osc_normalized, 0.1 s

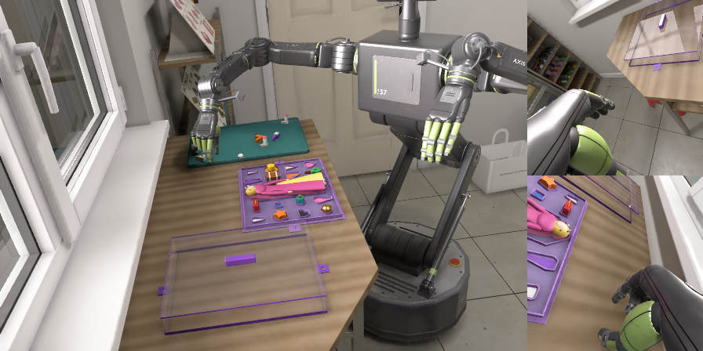R 541 -406 80, 1 -1 -100, 88 47 0, 23, tips 15 20 124, 15 74 125, 6 43 74, -10 40 66, -21 39 59. L 454 288 241, 0 0 -100, -100 0 0, 96, tips 15 12 123, 21 -106 124, 4 -106 125, -13 -107 122, -28 -104 102. Base. Camera 1428 668 762, -62 -61 -49, -65 75 -11

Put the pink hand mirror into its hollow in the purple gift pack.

[-0.082, -0.140, 0.005, -0.034, -0.025, -0.060, 0.51, 0.000, 0.000, 0.000, 0.000, 0.000, 0.000, 0.000, 0.000, 0.000, 0.000, 0.000, 0.000, 0.000, 0.000, 0.000, 0.000, -0.002, 0.001, 0.000, 0.000, 0.000, -1.00, 0.000, 0.000, 0.000, 0.000, 0.000, 0.000, 0.000, 0.000, 0.000, 0.000, 0.000, 0.000, 0.000, 0.000, 0.000, 0.000, 0.000, 0.000]
